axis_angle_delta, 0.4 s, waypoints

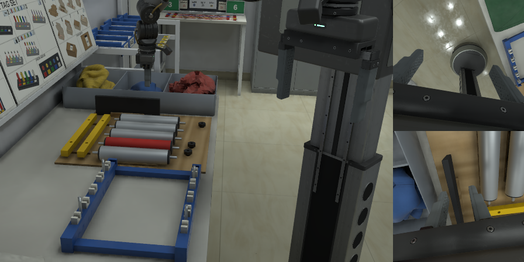R 60 -775 168, 0 0 -100, 69 73 0, 34. L 564 287 491, 0 0 -100, 0 -100 0, 110. Base. Camera 1097 598 691, -64 -66 -39, -73 68 3

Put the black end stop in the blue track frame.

right position: -1.3 -1.5 0.3; rotation: -0.08 0.03 -1.00 3.8
left position: 0.0 0.0 0.0
base: 0.0 0.0 0.0
